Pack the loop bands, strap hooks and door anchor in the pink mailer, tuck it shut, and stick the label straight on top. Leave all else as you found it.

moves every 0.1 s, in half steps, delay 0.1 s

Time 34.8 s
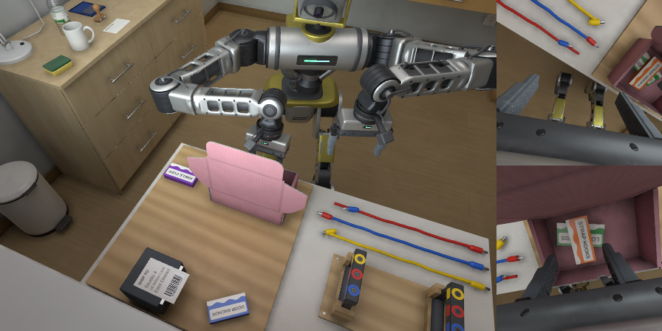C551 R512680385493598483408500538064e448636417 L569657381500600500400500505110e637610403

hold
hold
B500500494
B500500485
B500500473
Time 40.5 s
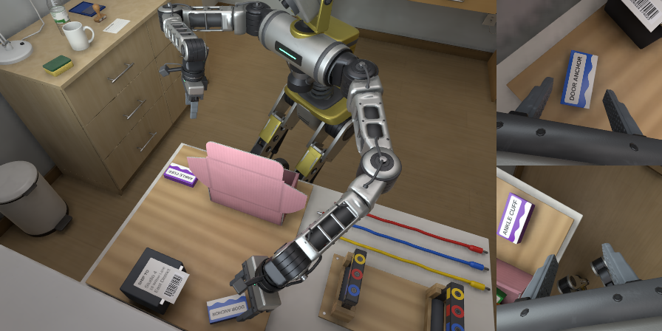C551 R453680450482598494468500595064e435637519 L493701302447584488478500598072e575644357

L496506499
L491516499
L483532499498500501500
L480542496
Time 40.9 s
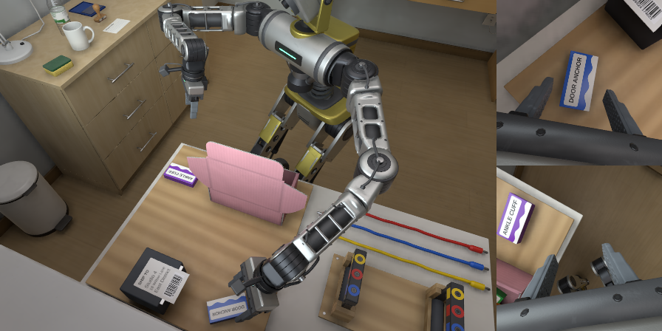C551 R453680450482598494468500595064e435637519 L492703302447584488478500598072e574645357

L480544496
L482538495
L487528498
L491518499500500500497
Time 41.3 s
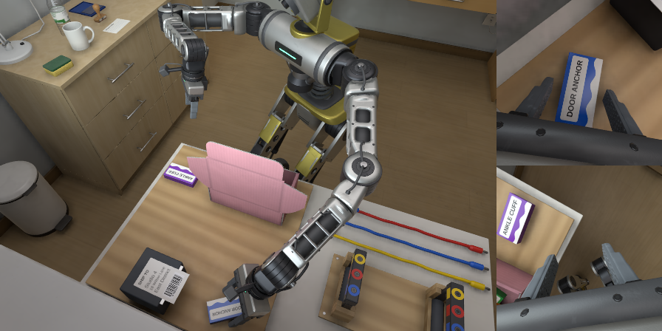C551 R453680450482598494468500595064e435637519 L487712301447584488478500598072e567650358

L496508499
L500502500500500500497
hold
L502500499500500500497
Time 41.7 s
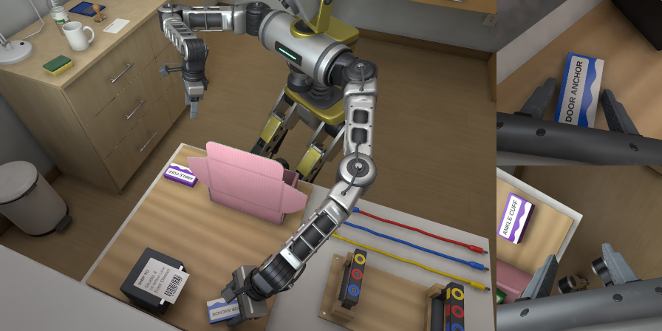C551 R453680450482598494468500595064e435637519 L487714301447584488478500598066e564652359

L500500500
L500500500500500500497
hold
L500500500500500500497
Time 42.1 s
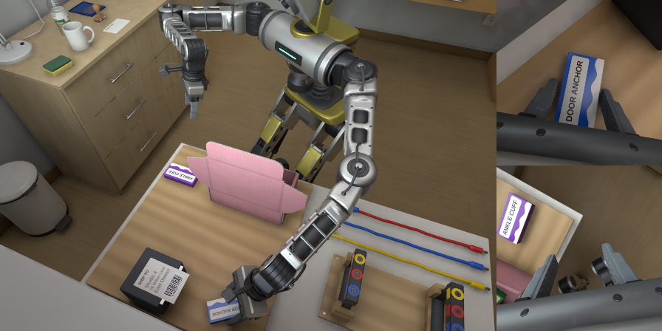C551 R453680450482598494468500595064e435637519 L487714301447584488478500598060e565652359

hold
L500500500500500500497
hold
L500500500500500500497
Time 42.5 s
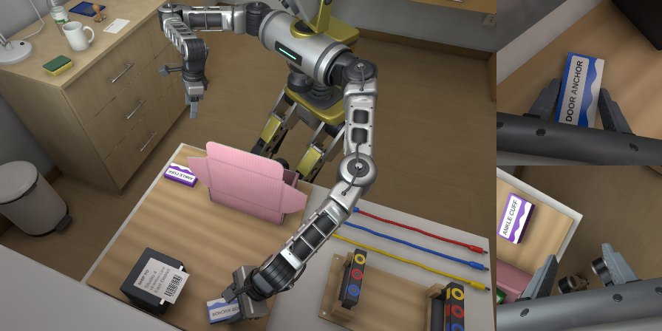C551 R453680450482598494468500595064e435637519 L487714301447584488478500598054e565652359

hold
L500500500500500500497
hold
hold
L500500500500500500497
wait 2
L500480506
L499454515498502501500
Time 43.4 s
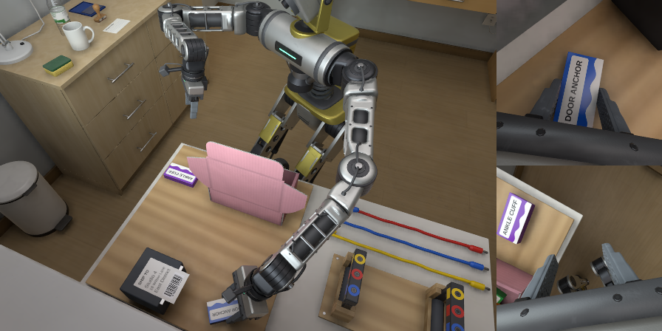C551 R453680450482598494468500595064e435637519 L487714301447584488478500598051e565652359

L500420527
L500400540498502501500
L502390552498498501500e556438490
L503390560499494498500
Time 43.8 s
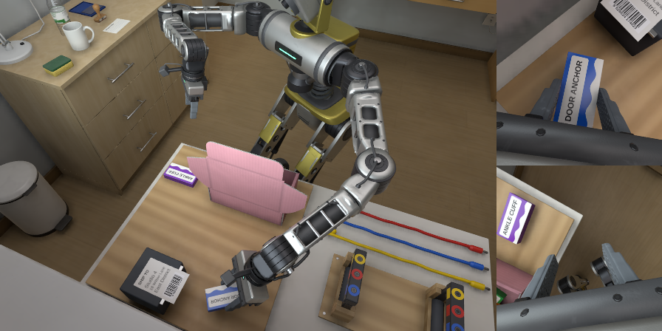C551 R453680450482598494468500595064e435637519 L487699307446583487479502598051e574644357

L505392566501492497500
L505394568501492497500
L506396572499492498500
L507396573499490498500
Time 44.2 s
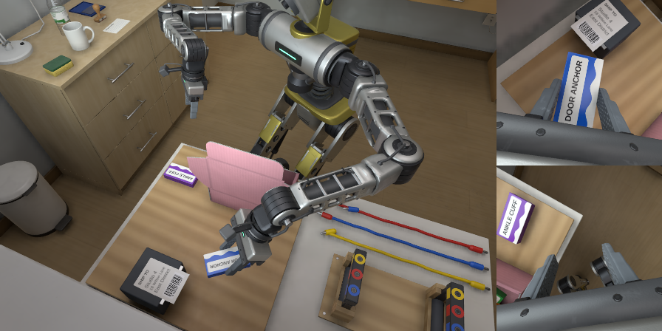C551 R453680450482598494468500595064e435637519 L488676320448584484474502596051e583633356

L508400577502490499500
L509402581502490499500e508460506
L513406586499490498500
L514410590499488498500
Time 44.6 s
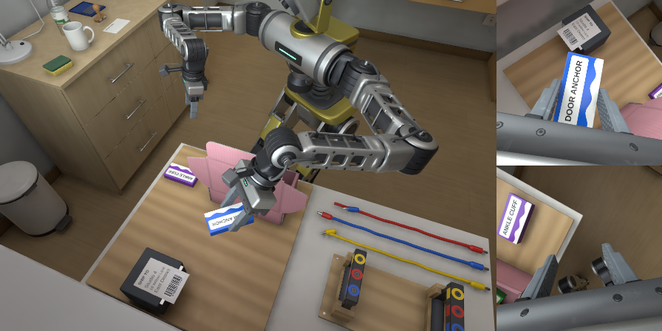C551 R453680450482598494468500595064e435636519 L490654336450584480466503594051e587625358

L518418593502486499500
L519424597502484499500
L523434604500482500500
L525450610499480498500e480448515
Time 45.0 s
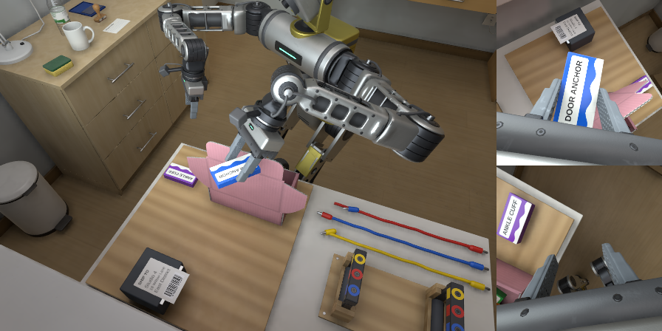C551 R453680450482598494468500595064e435636519 L494636356453584474457504590051e586617359

L528476613502476499500
L528502613502470499500
L525538603502466499500
L520568592503464501500
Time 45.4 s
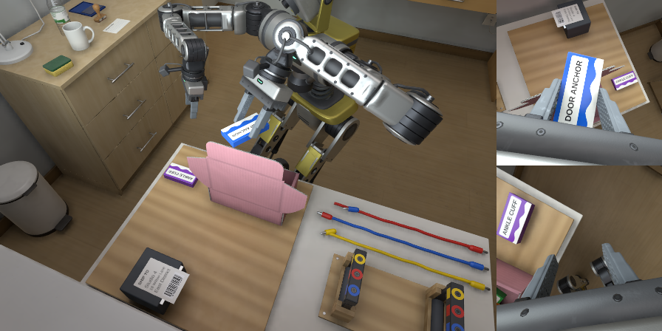C551 R453680450482598494468500595064e435636519 L500630379458584465441504581051e581608362

L511594572503462501500e437482512
L504610551503460501500e426494511
L500620532503460501500e421512509
L499624517503460503500e422528506
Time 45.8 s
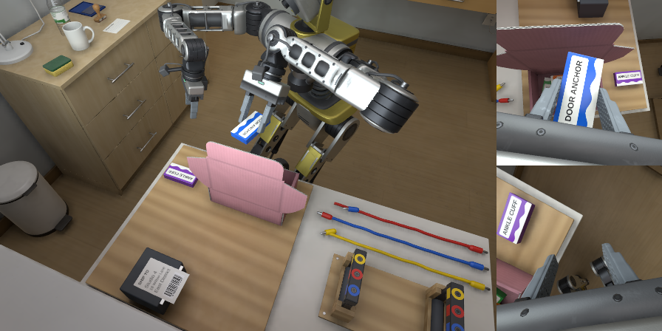C551 R453680450482598494468500595064e435636519 L503649395469584455421503561051e567604365

L503622497503458503500
L512618479501458502500
L527608460501460502500
L538594448501464502500
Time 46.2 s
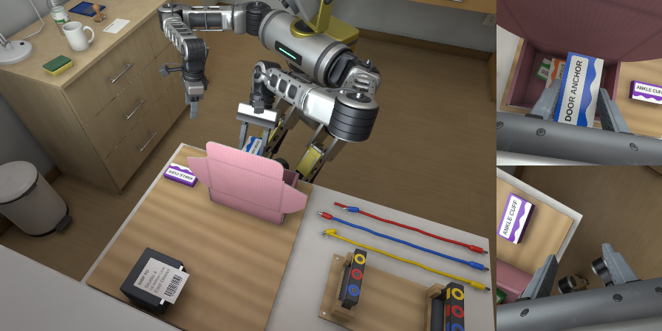C551 R453680450482598494468500595064e435636519 L504675395482584449406501534051e553612365

L539566452501472502500
L531540467501482502500e527518487
L516518484e515504495
L504506494
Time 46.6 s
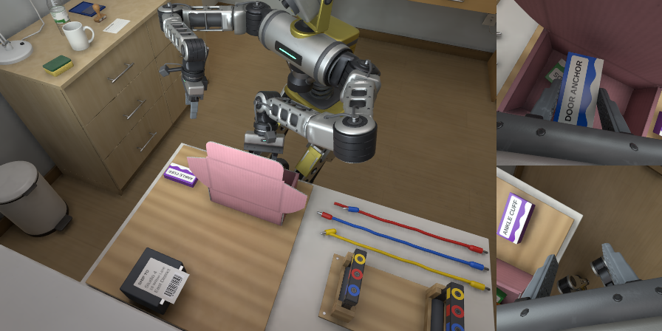C551 R453680450482598494468500595064e435636519 L511690386492584446401500514051e557621361

hold
hold
L500516500
L500536500
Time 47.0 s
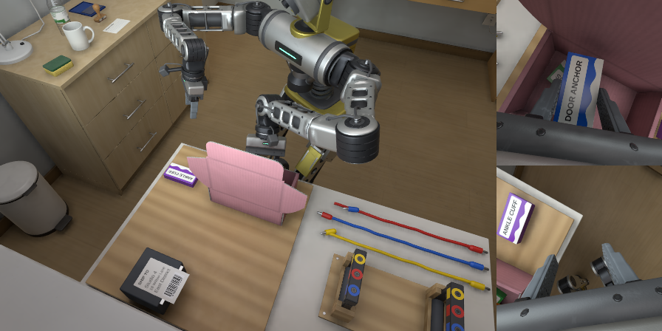C551 R453680450482598494468500595064e435636519 L512691385492584446401500513051e558622361

L500554500497500499500
L500560500
L500548500500500500500
L500528500
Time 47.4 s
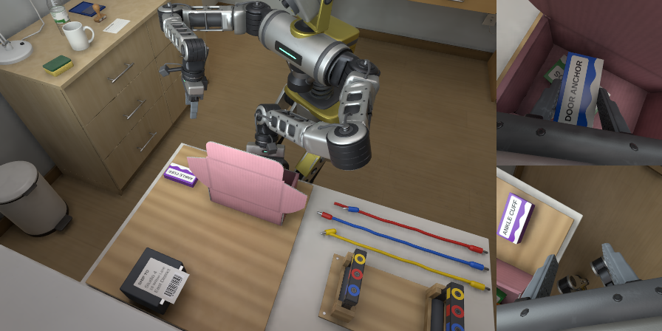C551 R453680450482598494468500595064e435636519 L512701385493583445401501513051e555628361

L500512500
L500504500500500500515
hold
hold
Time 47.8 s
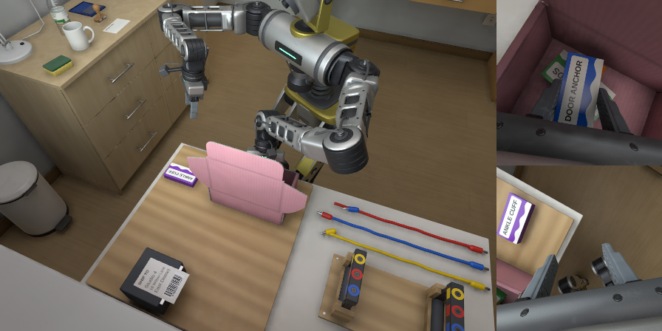C551 R453680450482598494468500595064e435636519 L512705385493583445401500513056e554630361

hold
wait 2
L503476503501498497500e501480502
L502452508501496496500e501464502
L495426523501498496500
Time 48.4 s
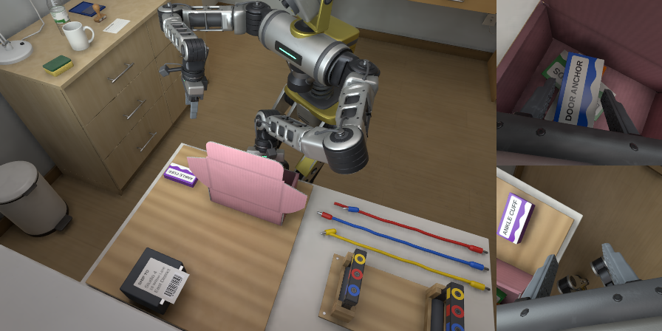C551 R453680450482598494468500595064e435636519 L512703385494584446401501513066e554629361

L485416538
L480428542499502503500
L479454538499502504500
L487478523499502503500
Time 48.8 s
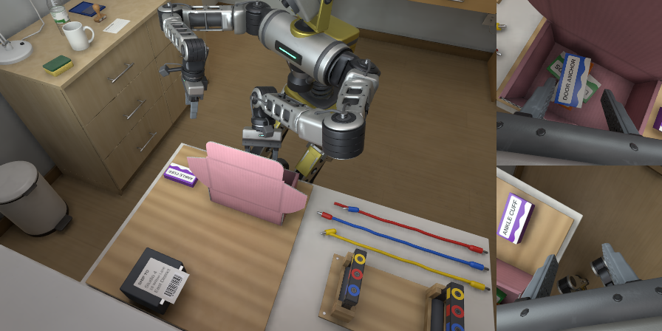C551 R453680450482598494468500595064e435636519 L509688392495584446401502512066e550620364

hold
hold
hold
hold
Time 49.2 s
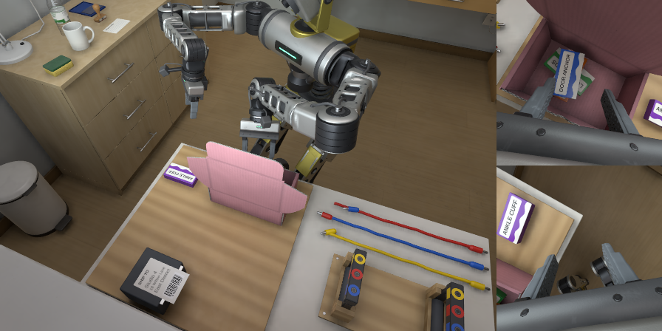C551 R453680450482598494468500595064e435636519 L508685395493583445401501513066e547619365

B499500501
B495500510
B487500525
B478499543
R504498499 B471498556
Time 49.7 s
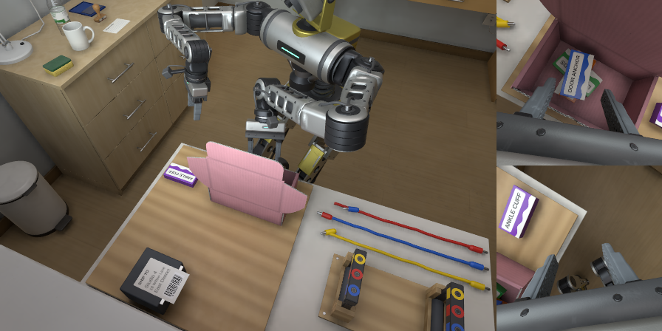C551 R457680447483598493464500593064e436636517 L515685395496584445400501508066e553619366

L503498501 B467498564
L502500499 B465498567
L502500499 B467498564
R500500500 B472499555
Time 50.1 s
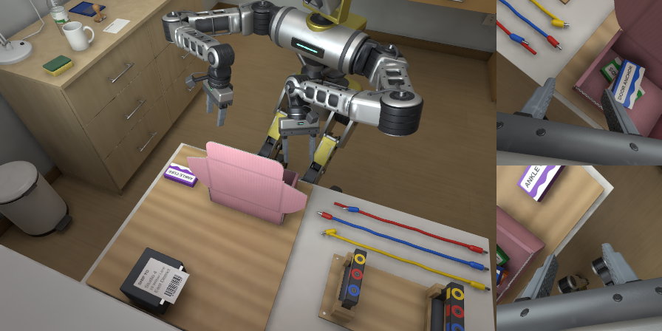C551 R476680439484598490447500585064e441636504 L543685398506584445401500489066e584619377

B480499540
L497500499 B488500523
hold
R496502501 L496500499
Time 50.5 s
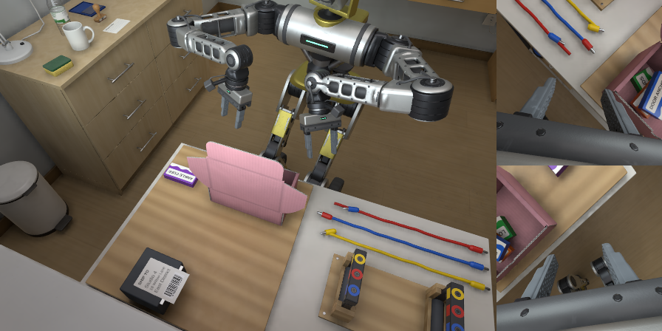C551 R487680436485598488438500579064e447636495 L557685403512583446402500479066e604619388

hold
hold
hold
hold
hold
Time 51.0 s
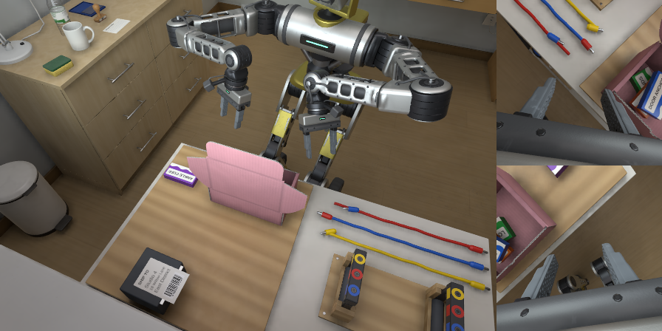C551 R486680436485598488438500579064e447636496 L556685403512584446402501479066e604619388

R500504500 L500504500
R500516500e500516500 L500516500e500516500
R500534500e500534500 L500534500e500534500
R500546500e500544500 L500546500e500544500
R500546500e500546500 L500546500e500546500
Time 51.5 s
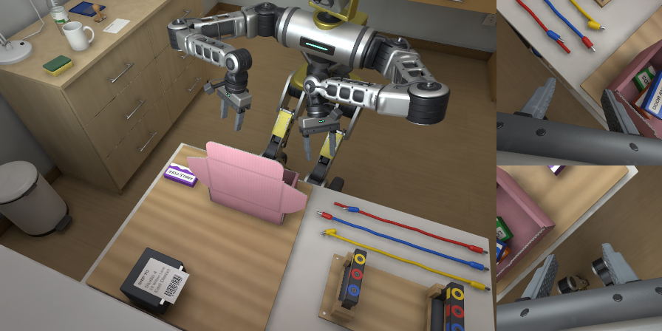C551 R487684436485598488438500579064e447640496 L557689403512584446402501479066e604623388

R500538500e500542500 L500538500e502542499
R500526500e500528500 L500524500e503528501
hold
R500500500
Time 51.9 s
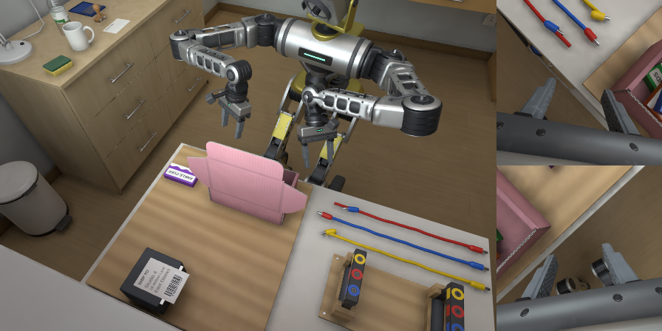C551 R486692436485598488438500579064e447648496 L557697403512583446402501479066e604631388

hold
hold
hold
R491486486496510499497 L498494492501510497500
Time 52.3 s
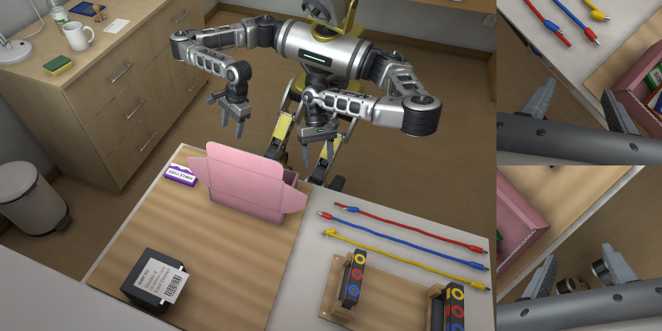C551 R486692436485598488438500579064e447648496 L557697403512583446402501479066e604631388

R479466469491522497500 L492486482503522497497
R466442446485536494497 L488474470504536494500
R454426429482546491500 L487464460506548492497
R450414417481552487497 L487458454506556492500
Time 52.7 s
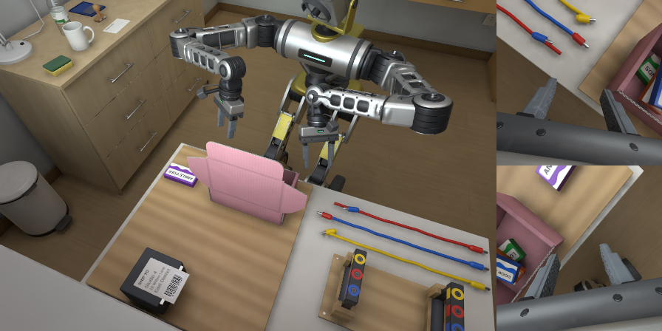C551 R481683428486598483455508589058e447646495 L555693398504585447400504499060e609630388

R451412415480554483500 L488456451504560492497e577488511
R455416412483556480497 L489456453501562491500e572486514
R454424410484556478500 L489456453501560489497e561496514
R458444402488556475497 L489460453499560490500e557504513
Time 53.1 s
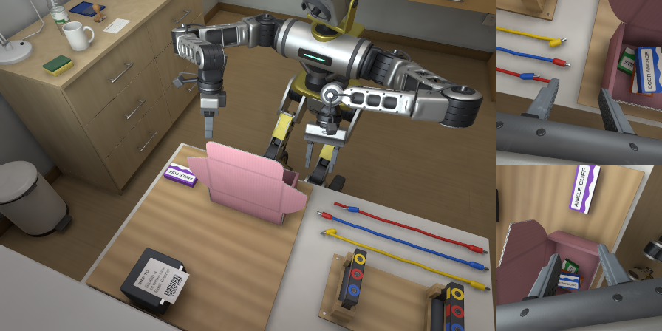C551 R471665410491597476496523597052e451639487 L552683388487586451410510542054e625627391

R465466398491552473500 L488460451499560490497
R477490411493542479497 L488460451497562490500
R489506434495528485500 L486462452497562490497
R496508463498514492497 L483464455497560490500
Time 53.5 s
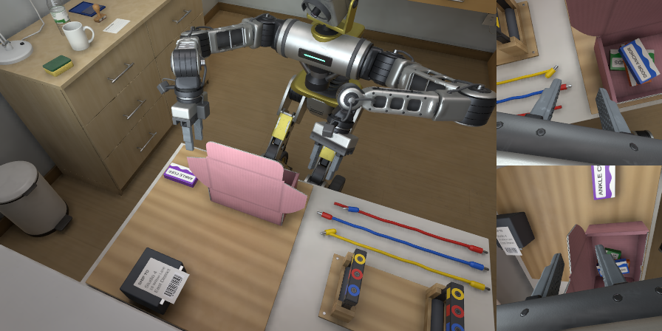C551 R464659391499596473533526591046e461634473 L550675378473587459437516576048e636628393

L482466457495560491497
R499500498499500503497 L482470457495562491500
L481472460496562493497e491498497
R500502500500500500497 L477474461496560495500
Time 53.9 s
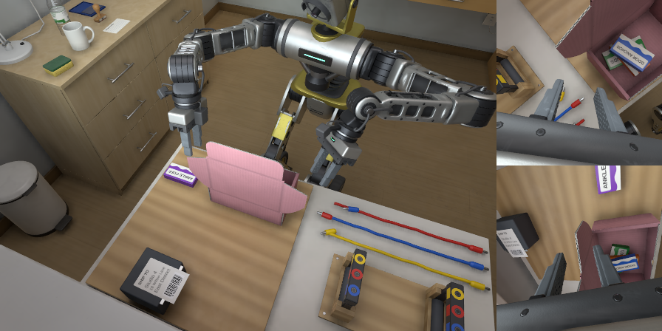C551 R464660388499596472537526589040e464634470 L546668368463589472477521595042e638629393

R500502500 L475474462494560496497
R500500500500500500497 L471482463493560498500
L468486466494556500497
L472492473496544501500
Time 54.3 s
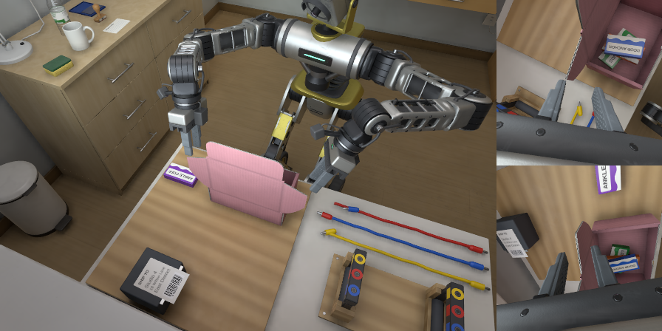C551 R464660388500596472537526589034e464634470 L540663360456589487520524595036e632630391

L480494483496530501497
L489498491498516501500
hold
R500500500500500500497
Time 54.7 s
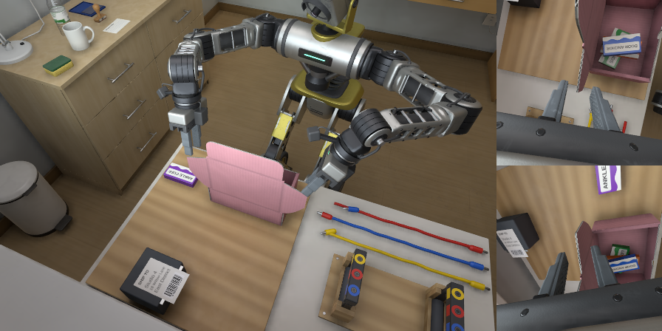C551 R464660388499596472537526589034e464634470 L537662357453588494538525589033e626631390

R500500500500500500497
hold
hold
R501510496 L497508499
R502520493499500498500 L493516498
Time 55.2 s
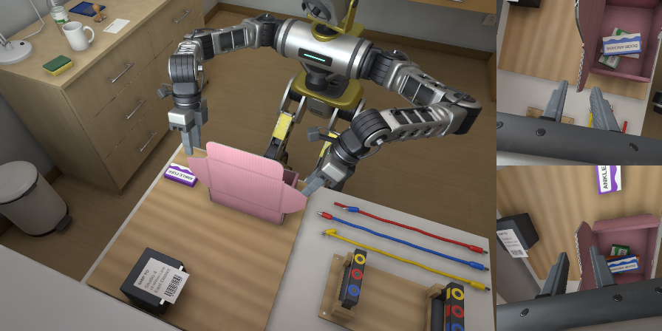C551 R464660388499596472537526589031e464634470 L537662357453588494537526589033e626631390

R501534489 L485530499
R501540489503500497500 L481538500502500499500e486506496
R503538497511500494500 L487534504509500495500
R506526506517500493481 L493522511517500493479
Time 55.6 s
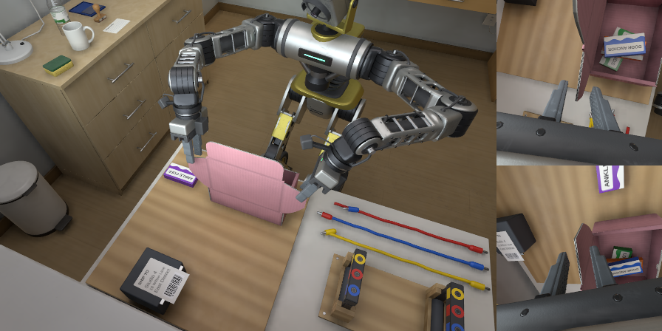C551 R465667386501597474537523590031e464637469 L534669357454589495537524590033e624632389

R506512511517500494500 L501512515518500492500
R506504511515500495471 L504504511515500495479
R505500509 L502500508
R502500508500502500500 L502498506500498500500
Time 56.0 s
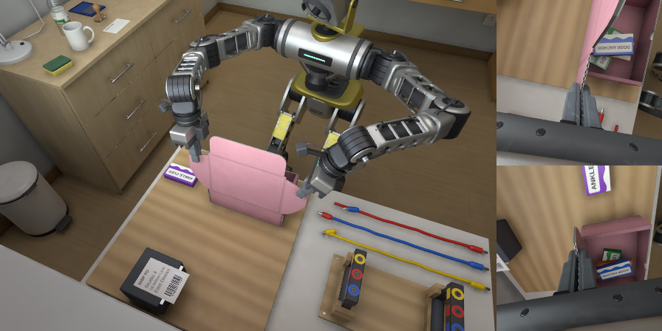C551 R466670388506599485538511592002e469637465 L534671359459591506538512592002e620633388

R502500508494506502500 L502500508495494504500
R505502509492514501500 L504502511494486506500
R508502512493528498500 L505502515496472508500
R509502514496542495500 L504502518501458508500
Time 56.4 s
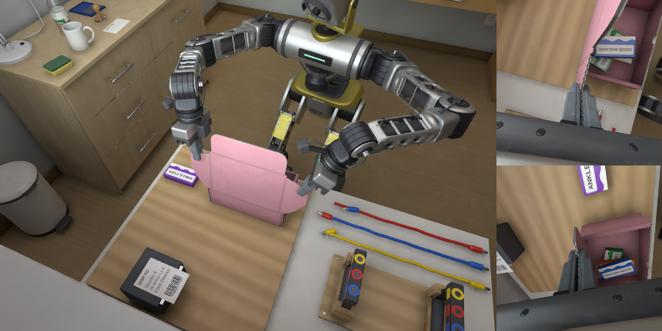C551 R466670389504598481545515588002e465638468 L534671361456590499530515594002e623633389

R511502513498552492500 L502502518504448507500
R512502511499556490500 L500502519506444506500e520484508
R513500508501558491500 L497500518508444506500e506480506
R515500506503558491500 L493500517508444506500e495480504
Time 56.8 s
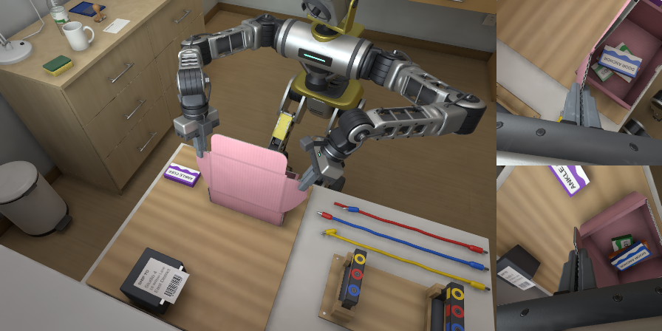C551 R469670392502598478575513565002e461640472 L535672365454588485492513599002e629632390

R514500504505558490500 L490500516509444503500e486480502
R515500501505558490500 L488498514509444503500
R517498501506558492500 L487498513508442504500
R518498498504558492500 L485498513508442504500
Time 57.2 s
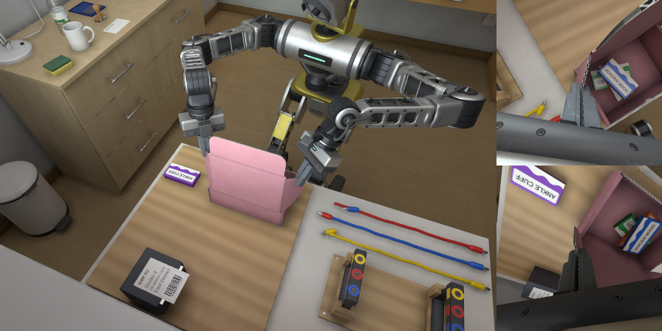C551 R472670393500598481596506528002e461640471 L533671368461588472452506588002e627627391

R518500498502558493500 L485498513506442504500
R519500500500558494500 L483500514501444504500e454474502
R520502502495556497500 L484502516498444507500e451472505
R520504504491554497500 L485504518494446508500
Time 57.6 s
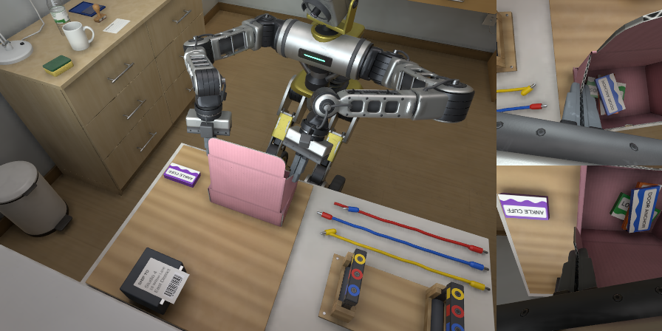C551 R475670393496598482599502486002e463639469 L530671371473588461420502560002e618623391

R522508510483546499500 L490508522487454513500
R520512517476536504500 L496512527480464515500
R518518524471522507500 L503518528472478517500
R515522527468512511500 L507522527470490516500
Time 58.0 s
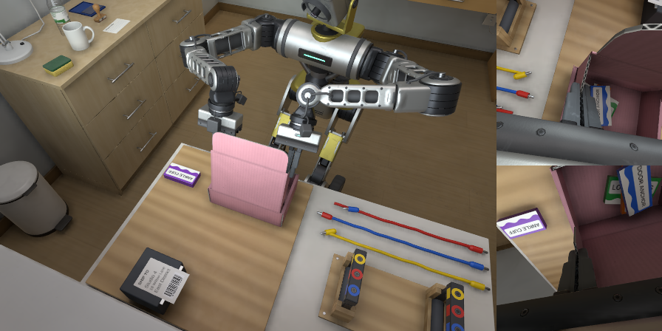C551 R480672395487594469590499456002e459641473 L528673376479580443406499533002e610619392

R514526529466504511500 L511528526467496515500
R511528528466500513500 L511528526464498514500
R511530526467498515500 L512530523464500514500e462510500
R510530524468498517500 L511532520464502512500
